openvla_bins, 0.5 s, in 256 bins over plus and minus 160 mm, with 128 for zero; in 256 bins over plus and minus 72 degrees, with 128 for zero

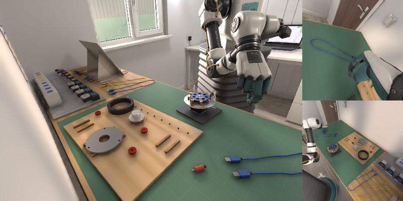R 305 -8 467, 9 87 48, -14 49 -86, 3, tips 15 37 124, 24 53 126, 6 56 125, -10 43 56, -22 42 51. Base. Camera 387, -9 -87 -48

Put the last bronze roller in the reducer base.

128 126 129 128 128 128 0 128 128 128 128 128 128 128 128 128 128 128 128 128 128 128 55 129 115
